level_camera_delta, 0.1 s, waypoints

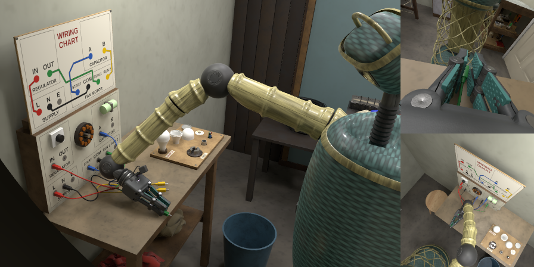R -88 878 1076, 81 37 -45, -48 0 -88, 11. Camera 907, 2 48 88, 100 -5 0

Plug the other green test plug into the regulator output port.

R500501500500500500489
